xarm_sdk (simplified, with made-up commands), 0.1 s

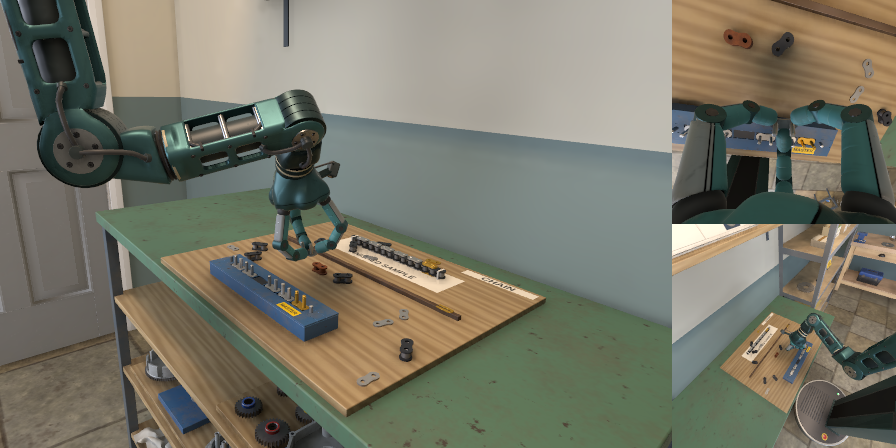R 420 -64 92, 20 -5 -98, -29 -96 -2, 19, tips 0 -18 136, 15 9 136, -16 9 136. Base. Camera -4 -648 368, 60 74 -30, 78 -62 3
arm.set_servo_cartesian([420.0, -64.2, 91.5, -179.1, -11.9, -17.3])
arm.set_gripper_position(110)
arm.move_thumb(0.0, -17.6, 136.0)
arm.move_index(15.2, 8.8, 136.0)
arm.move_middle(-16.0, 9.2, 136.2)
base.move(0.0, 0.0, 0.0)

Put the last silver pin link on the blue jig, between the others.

arm.set_servo_cartesian([380.6, -29.0, 87.8, -178.9, -4.1, -25.6])
arm.set_gripper_position(22)
arm.move_thumb(0.0, -16.2, 135.1)
arm.move_index(12.2, 7.8, 134.1)
arm.move_middle(-11.0, 6.2, 132.2)
base.move(-0.1, 0.0, 0.0)
